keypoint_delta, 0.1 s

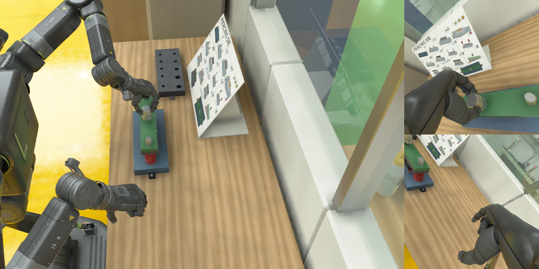R -179 944 580, 0 100 0, 85 0 53, 47, tips 15 4 124, 15 90 125, 6 43 74, -10 40 66, -21 39 60. L -175 990 1013, 0 100 0, -87 0 -50, 25, tips 15 -25 124, 23 -64 126, 6 -64 126, -10 -43 56, -22 -42 50. Base. Camera 1163, 1 74 67, 100 -1 0

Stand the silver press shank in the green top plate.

R500500500496500498504500503t500500500i500500500m500500500r500500500l500500500 L500498502512500507487501493t502483496i499508498m500509497r500501500l501500500 B500500500
